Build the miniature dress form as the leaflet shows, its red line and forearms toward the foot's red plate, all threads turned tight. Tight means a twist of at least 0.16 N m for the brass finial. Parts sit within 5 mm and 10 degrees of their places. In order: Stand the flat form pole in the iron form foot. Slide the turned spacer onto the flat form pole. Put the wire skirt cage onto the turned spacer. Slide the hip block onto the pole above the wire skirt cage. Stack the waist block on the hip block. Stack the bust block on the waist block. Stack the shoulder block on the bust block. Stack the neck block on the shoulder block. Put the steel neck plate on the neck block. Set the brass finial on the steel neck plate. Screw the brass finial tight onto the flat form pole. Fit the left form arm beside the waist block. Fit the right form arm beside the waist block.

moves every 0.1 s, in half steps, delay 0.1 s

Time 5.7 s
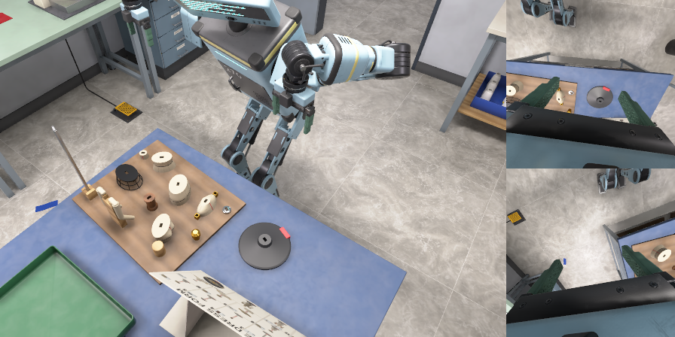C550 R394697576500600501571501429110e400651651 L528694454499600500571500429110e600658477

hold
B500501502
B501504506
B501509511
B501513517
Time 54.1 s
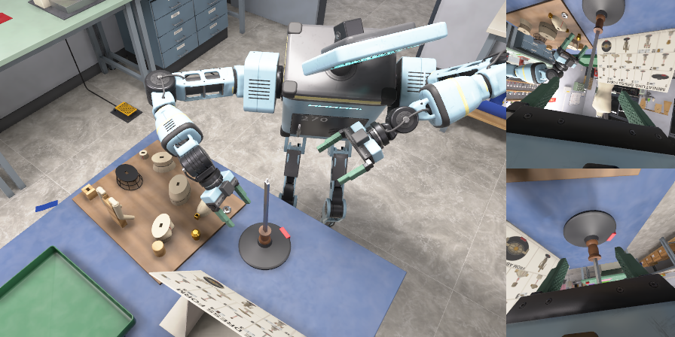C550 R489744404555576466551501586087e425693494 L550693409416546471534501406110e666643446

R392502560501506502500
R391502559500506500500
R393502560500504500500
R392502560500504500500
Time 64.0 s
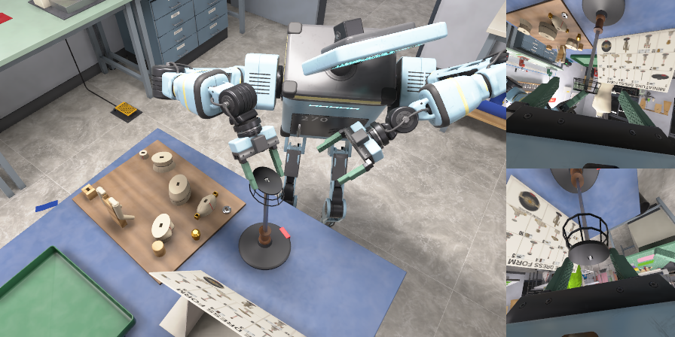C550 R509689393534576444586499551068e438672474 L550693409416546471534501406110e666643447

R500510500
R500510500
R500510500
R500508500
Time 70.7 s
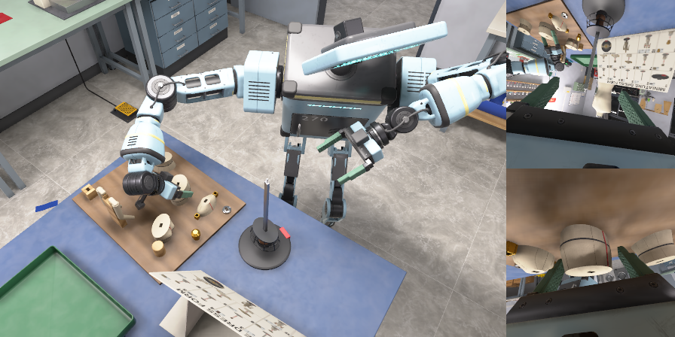C550 R435764447538578550420501560096e426695490 L550693409416546471534501406110e666643446

R500500500500500500460
R500500500500500500490
R500500500501500502490
R500500500501500502490
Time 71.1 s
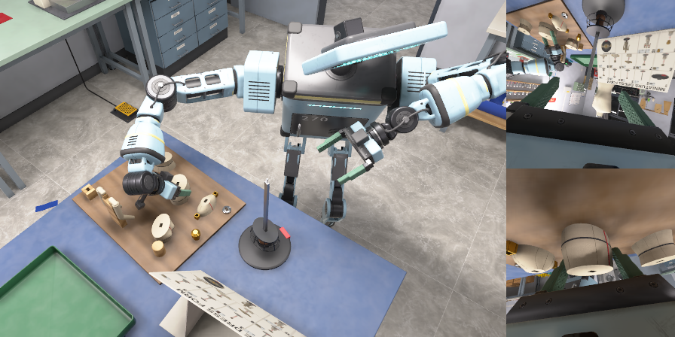C550 R435764447538578550420501560077e426695490 L550693409416546471534501406110e666643446

hold
hold
R500500500500500500500
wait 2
R500480500
R500454500
R507420496500506500500
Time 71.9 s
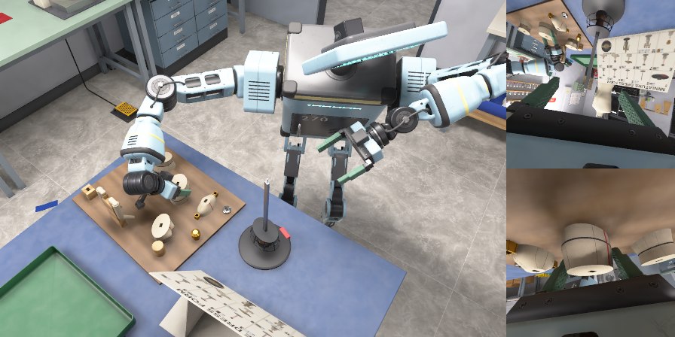C550 R435763447538578550420500560077e426695490 L549693409416546471534501406110e666643446

R515396490500514500500
R535388477500528500500
R557390466502544499500
R567392456502556499500
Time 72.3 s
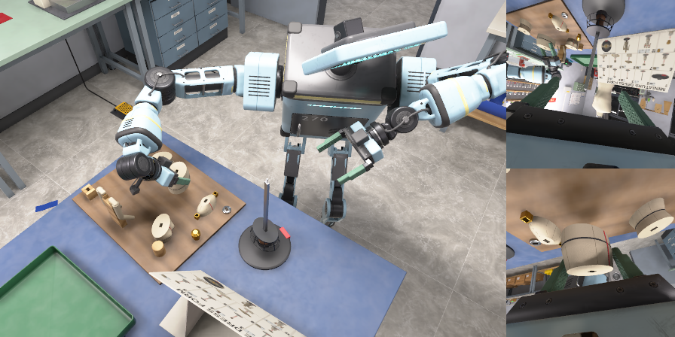C550 R439743444543578545427501569077e426690494 L549693409416546471534501406110e666643446

R570392453499562498500
R572394452499564498500
R574396451499564498500
R573398449500566500500e501486511
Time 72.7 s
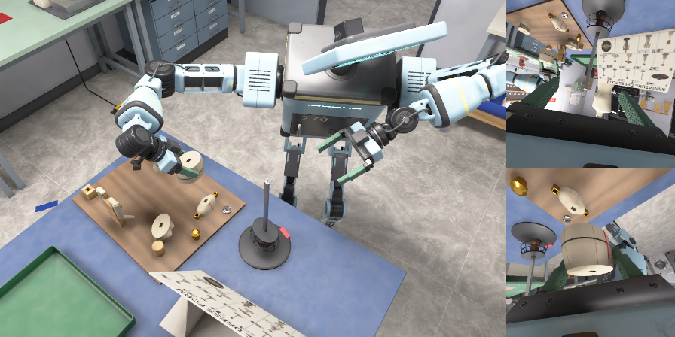C550 R454720434559578522464501593077e426686498 L549693409416546471534501406110e666643446

R573400445500568500500e503484505
R575404441499572498500e506472503
R579406439499574498500
R579414439499576498500
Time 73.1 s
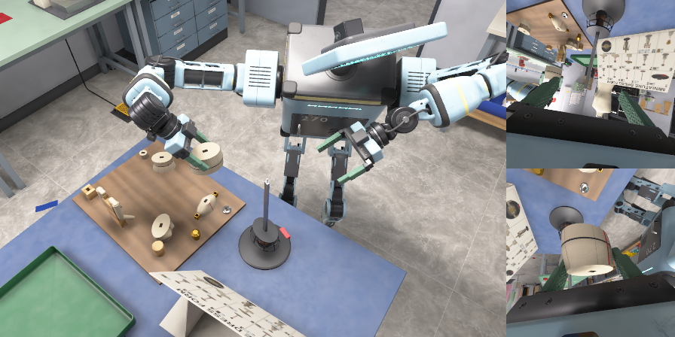C550 R470698422563577490514502599077e426681499 L549693409416546471534501406110e666643447

R578420437500580500500
R575428436500582500500
R575436436498580501500
R573442437497580499500e557406471
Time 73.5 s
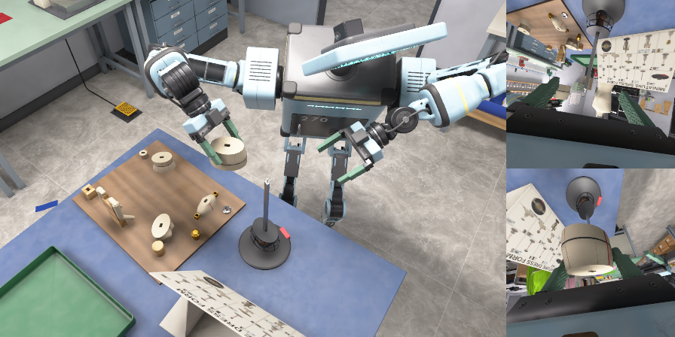C550 R486680410549576458565500576077e431668497 L549693409416546471534501406110e666643447

R573446440497582499500e576396465
R570452444498578501500
R564462449496572502500e602406458
R542500465498550501500e566454462
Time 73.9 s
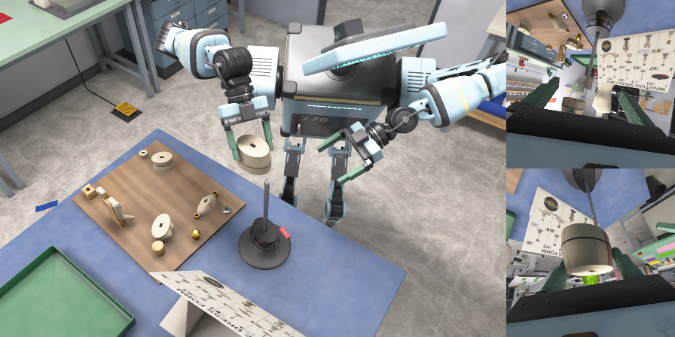C550 R502668397518576438596499527077e447646490 L549693409416546471534501406110e666643447

R520536483498526501500e525490474
R503544492499510498500
R499534498
R501520502500500500500
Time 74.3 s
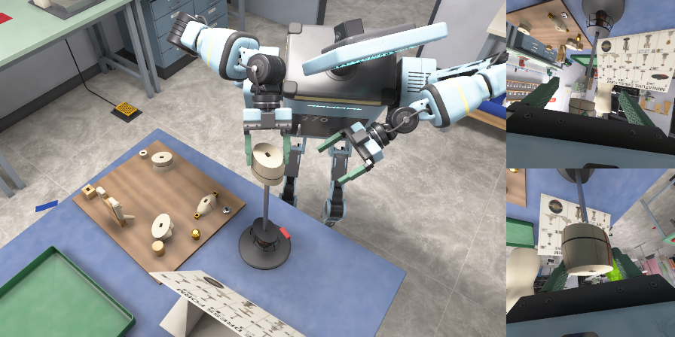C550 R508672392502575434600499503077e456640484 L549693409416546471534501406110e666643447

R503504501
hold
hold
hold
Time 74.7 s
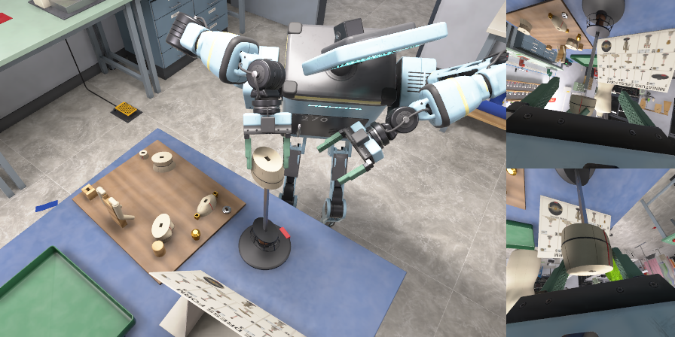C550 R508674392503576435600499503077e455641484 L550693409416546471534501406110e666643446

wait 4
R500502500
R500506500
R500510500
R500512500
R500510500
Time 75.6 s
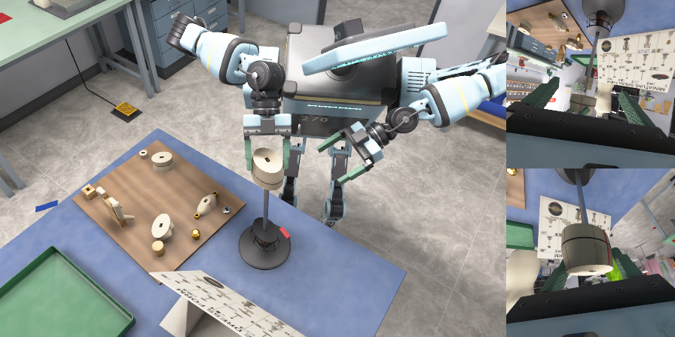C550 R508676392503576435600499503077e455641484 L550693409416546471534501406110e666643446

R500510500
R500510500
R500510500
R501510502
